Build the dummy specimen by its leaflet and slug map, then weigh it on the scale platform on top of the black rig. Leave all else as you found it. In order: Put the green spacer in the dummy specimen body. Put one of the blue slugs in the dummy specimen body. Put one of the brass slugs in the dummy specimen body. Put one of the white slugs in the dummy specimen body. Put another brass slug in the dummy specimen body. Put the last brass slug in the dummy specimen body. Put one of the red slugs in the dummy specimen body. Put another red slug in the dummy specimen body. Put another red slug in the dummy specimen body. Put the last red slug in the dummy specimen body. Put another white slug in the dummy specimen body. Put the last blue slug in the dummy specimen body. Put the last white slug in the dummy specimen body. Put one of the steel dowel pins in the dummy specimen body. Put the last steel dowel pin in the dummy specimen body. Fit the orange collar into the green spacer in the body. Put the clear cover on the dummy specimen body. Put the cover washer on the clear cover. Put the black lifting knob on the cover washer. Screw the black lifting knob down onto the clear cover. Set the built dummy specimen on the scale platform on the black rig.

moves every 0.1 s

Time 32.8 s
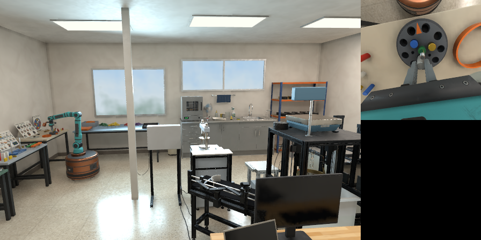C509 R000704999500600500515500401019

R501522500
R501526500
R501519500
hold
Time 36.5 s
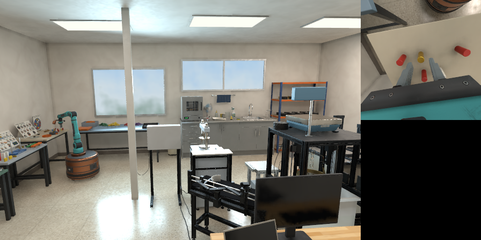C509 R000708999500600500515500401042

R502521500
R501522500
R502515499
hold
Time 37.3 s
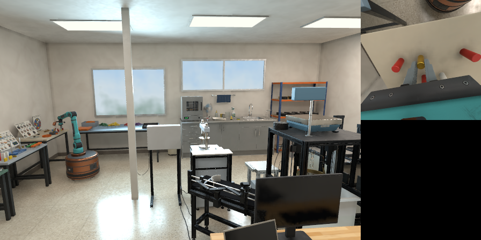C509 R000715999500600500515500401019

hold
R501497500
R501486499500500500493
R501473495500500500504
R500460480
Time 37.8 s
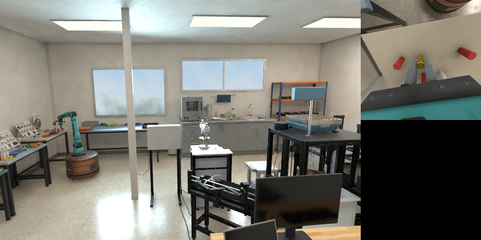C509 R000712999500600500515500401019

R499456463
R498463445
R498474433
R497485426
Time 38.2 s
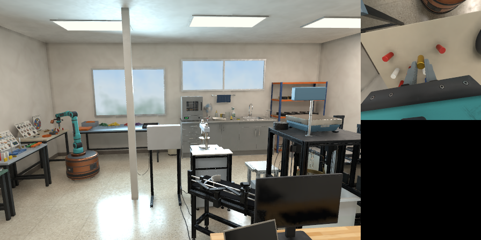C509 R000701999500600501516501401019

R497490424
R497492423
R497493422
R497493422
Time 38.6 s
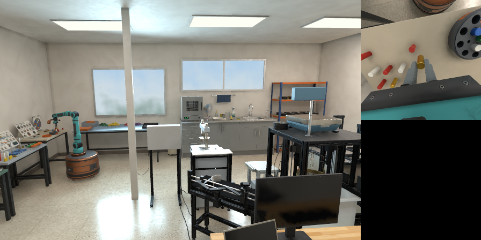C509 R000698999500600501515501401019

R497493421
R497494422
R497494422
R497496423
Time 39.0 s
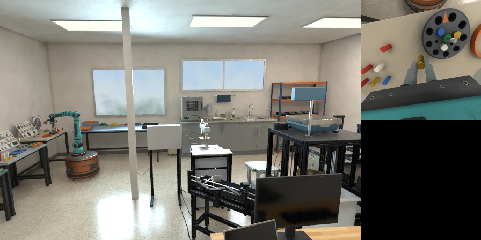C509 R000696999500600501515501401019

R497500426
R498510442
R499519462
R500519481
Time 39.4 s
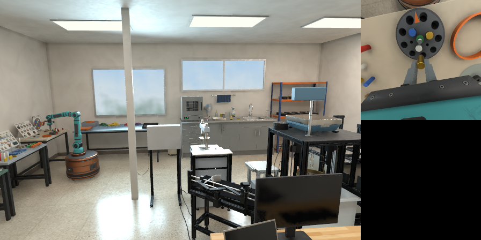C509 R000700999500600501516501401019

hold
hold
hold
hold
R501502500
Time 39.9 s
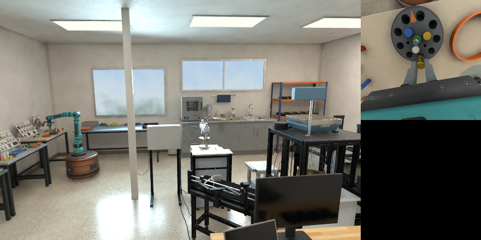C509 R000702999500600500515500401019

R501505500
R501508500
R501509499
R501512499
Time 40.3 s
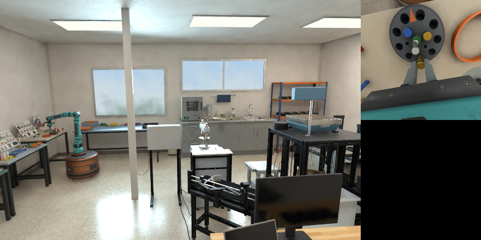C509 R000705999500600500515500401019

R501516499
R501520500
R501520500
R501514500
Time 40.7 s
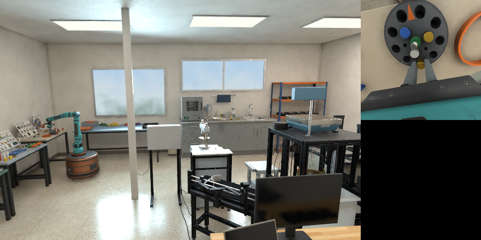C509 R000711999500600500515500401019

R501507500
hold
hold
R501501500500500500510
R501501500500500500506
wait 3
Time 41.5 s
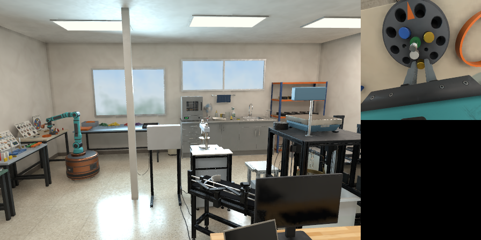C509 R000712999500600500515500401019

hold
R501498500
R500487501
R499476504
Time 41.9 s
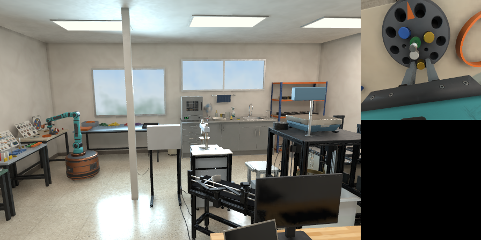C509 R000712999500600500515500401025

R495465514
R490460528500500500517
R483467544
R478479555
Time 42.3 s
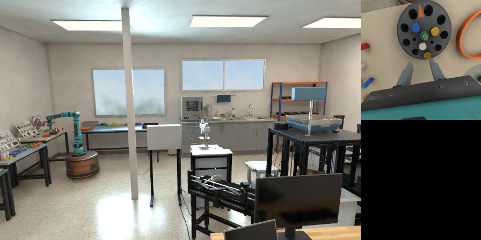C509 R000701999500600500515500401042

R476491562
R475497565
R475500566
R475500567
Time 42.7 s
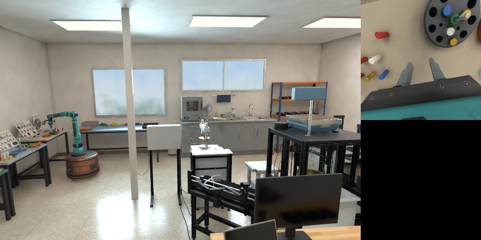C509 R000699999500600499515499401042

R474500567
R474500566
R475500566
R475500566
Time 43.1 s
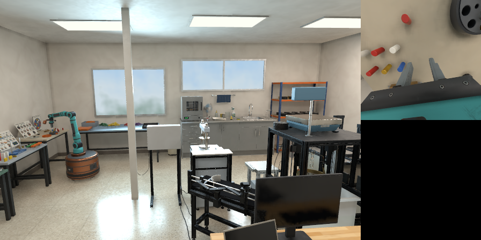C509 R000699999500600499515499401042

R475500566
R475501566
R475505564
R477509560
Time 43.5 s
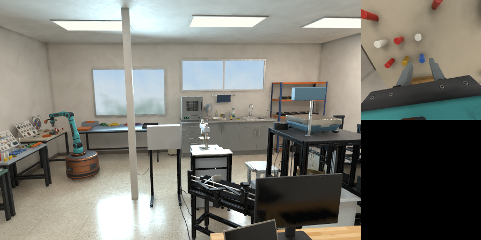C509 R000700999500600499515499401042

R483516545
R490521528
R496518512
hold
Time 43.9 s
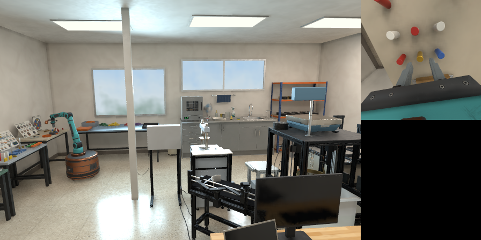C509 R000705999500600499515499401042

hold
hold
R501499500
hold
R501503500
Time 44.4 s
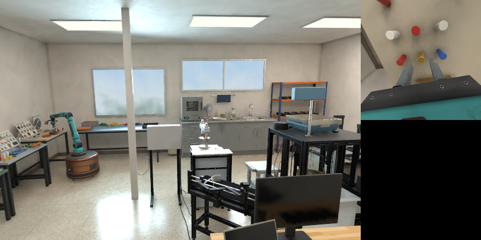C509 R000707999500600500515500401042

R501511499
R502518499
R502522499
R502518499
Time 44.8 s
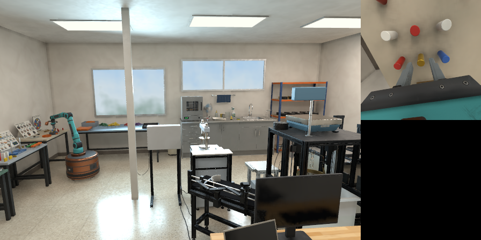C509 R000713999500600500515500401042

hold
R501504499
hold
R501499500500501501472
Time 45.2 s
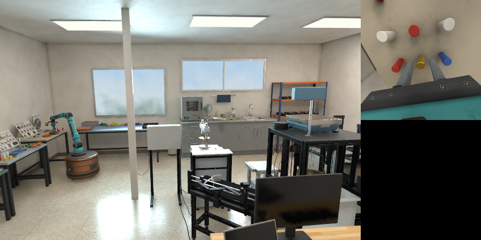C509 R000715999500600500515500401041

hold
hold
R501498500500500500500
R501492499
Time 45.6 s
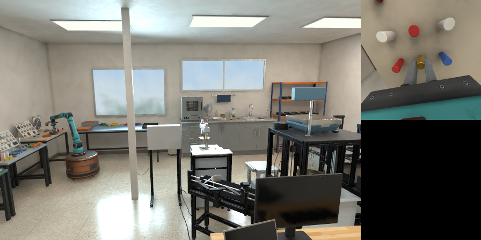C509 R000715999500600500515500401019

R502480498500500500493
R508467491500500500504
R517457479
R528458466
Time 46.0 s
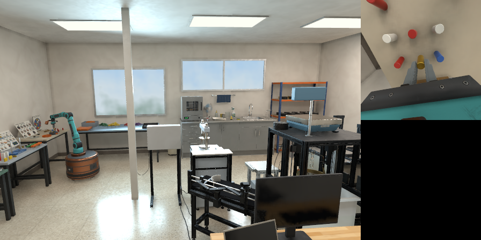C509 R000706999500600500515500401019

R538468454
R544480446
R547489442
R548492441500500500500
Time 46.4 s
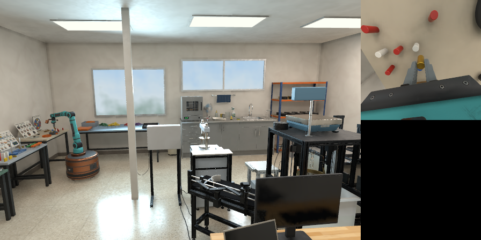C509 R000700999500600500515500401019

R548493440
R548493441
R548493440
R548493441
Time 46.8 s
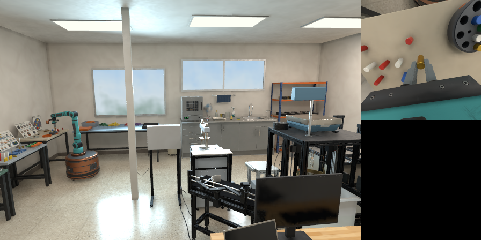C509 R000698999500600501515501401019

R548493440
R548493440
R548493440
R548495441
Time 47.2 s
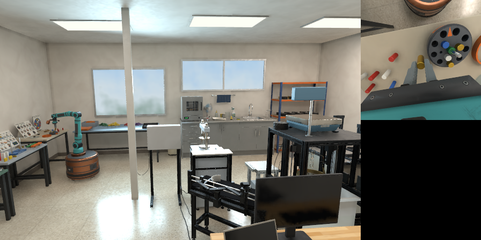C509 R000696999500600501515501401019

R548498442
R541506451
R529516465
R516519480
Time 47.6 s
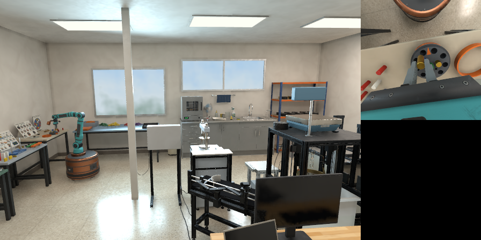C509 R000699999500600501515501401019

R507515491
hold
hold
hold
hold
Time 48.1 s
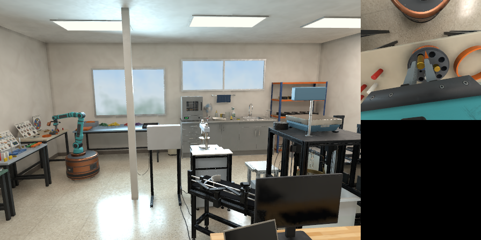C509 R000702999500600500515500401019

R501501500
R500504500
R500507500
R500510500
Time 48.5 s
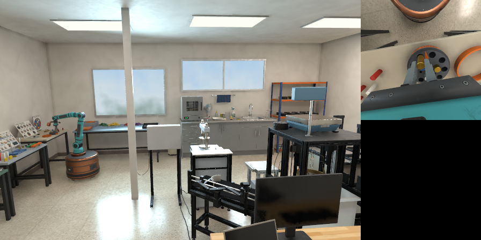C509 R000703999500600500515500401019

R501514500
R502517500
R501521500
R501520500
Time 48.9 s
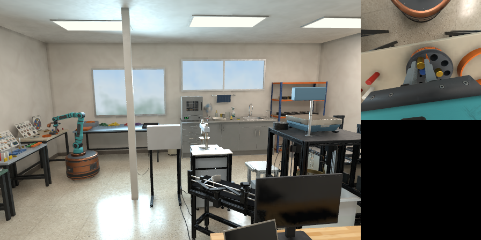C509 R000708999500600500515500401019

R501515500
hold
hold
hold
R501501500500499500510
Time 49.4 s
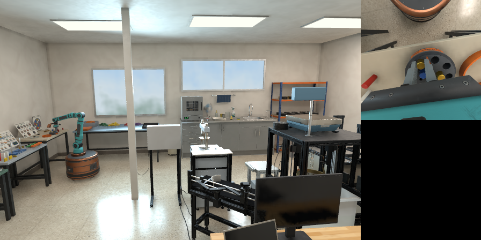C509 R000712999500600500515500401019

R501501500500499500506
hold
hold
R501497500
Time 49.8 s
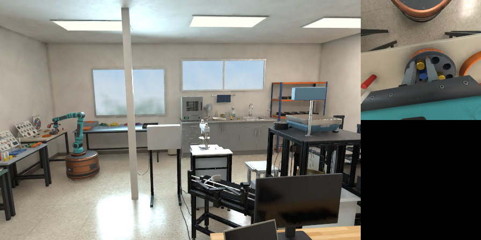C509 R000713999500600500516500401025

R501488501500501500500
R500477503500502500500
R496465513500506500500
R491459525500510500517
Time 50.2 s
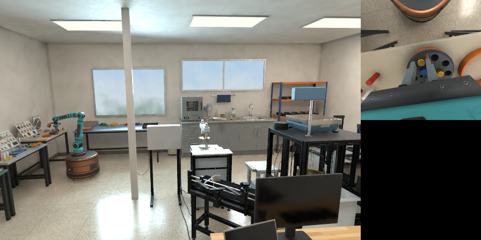C509 R000707999500600500514500401025

R485465541500516500500
R480475553500520500500
R477486561500524500500
R476492564500525500500
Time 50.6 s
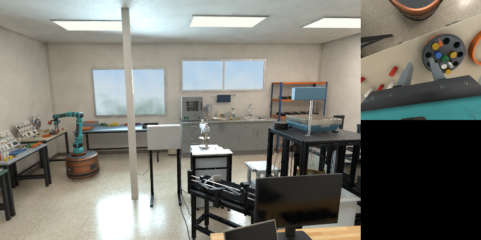C509 R000698999500600500494500400042

R476495565501526500500
R477498565501525500500
R478508561501524500500
R480518554501521500500
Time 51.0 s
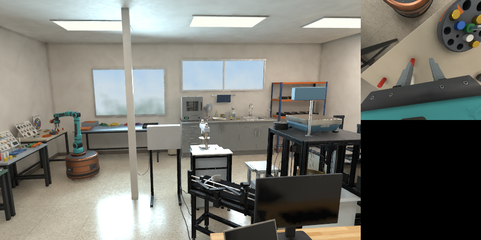C509 R000697999500600499467499406042

R486526538501515500500
R492528523501509500500
R498521510
hold
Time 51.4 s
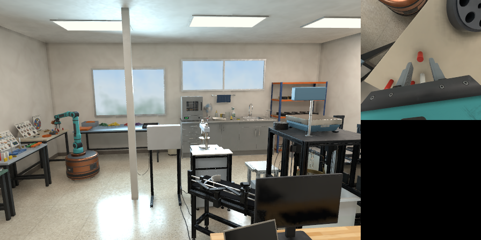C509 R000705999500600499455500411042

hold
hold
hold
hold
R501507499
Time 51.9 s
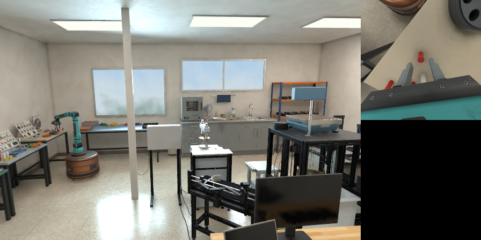C509 R000707999500600500454500411042

R501515499
R501522499
R501522500
R502516500
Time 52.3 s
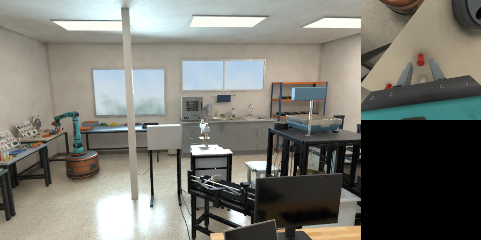C509 R000712999500600500454500411042

R502509500500500500472
hold
R501499499
hold
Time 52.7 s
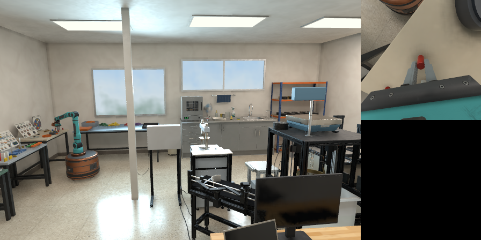C509 R000715999500600500454500411019

R501497499
R501489499500500500494
R502479496500502500500
R505469484500507500500
R509465471500513500500
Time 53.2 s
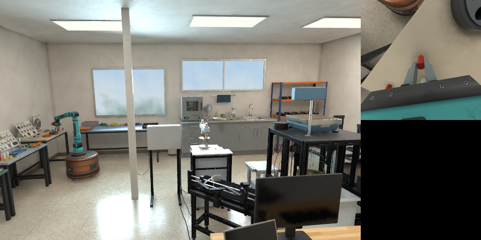C509 R000710999500600500453500412019

R514469455500519500500
R516476445500523500500
R518483440500525500500
R518487438500526500500
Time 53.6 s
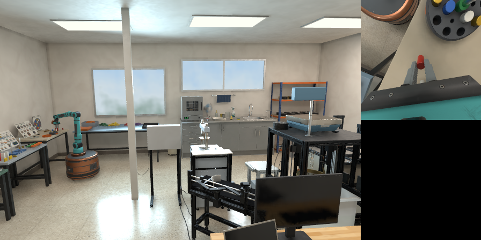C509 R000702999500600501434501425019

R519489438500527500500
R518491441499526500500
R515498453499521500500
R511506467499514500500
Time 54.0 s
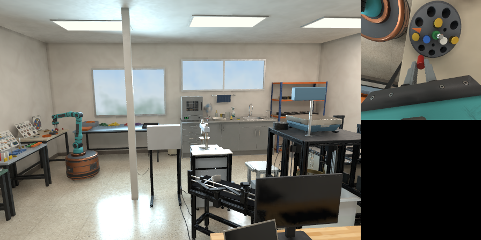C509 R000700999500600501416501446019

R506508482
hold
hold
hold
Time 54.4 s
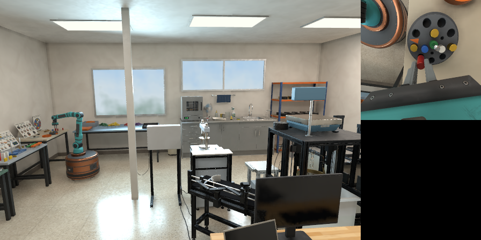C509 R000702999501600500413500451019

hold
R501502500
R501505500
R501508500
R501509500
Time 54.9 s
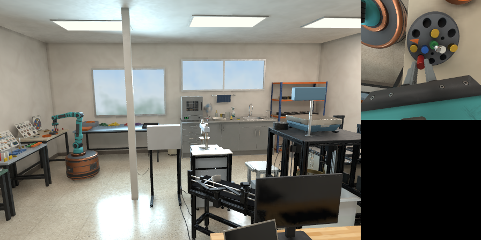C509 R000703999500600500413500451019

R501513500
R501517500
R501521500
R501521500
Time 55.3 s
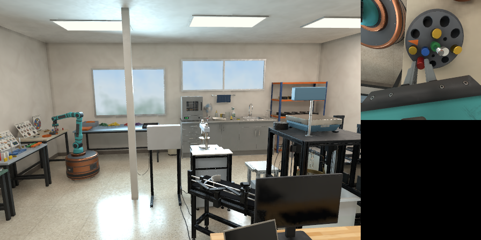C509 R000708999501600500413500451019

R501515500
hold
hold
hold
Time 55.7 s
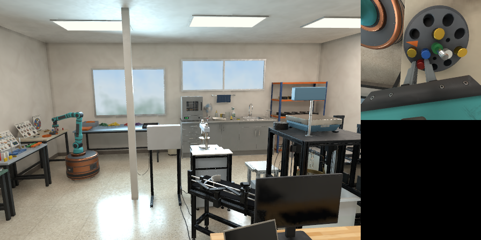C509 R000712999500600500413500451019

R501501500500501500510
R501501500500501500506
hold
hold
R501496500
